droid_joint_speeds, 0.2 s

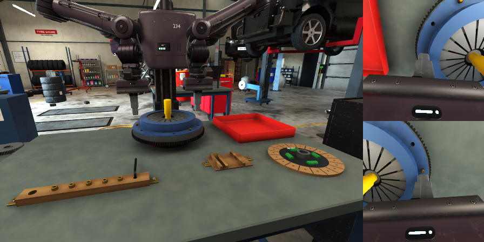R joints 104 48 -116 119 -71 0 -21, 403 -189 975, 0 0 -100, 0 -100 0, 0. L joints 108 20 -119 112 -62 8 -1, 403 57 975, 0 0 -100, 1 -100 0, 0. Torso joints 806. Base. Camera 1073 -163 1135, -93 21 -29, 23 97 -1

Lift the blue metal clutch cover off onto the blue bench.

[0.00, -0.01, 0.00, 0.00, 0.00, 0.00, 0.00, 1.00, 0.01, 0.01, 0.00, 0.01, 0.00, 0.00, -0.01, 1.00, 0.000, 0.000, 0.000, 0.00]
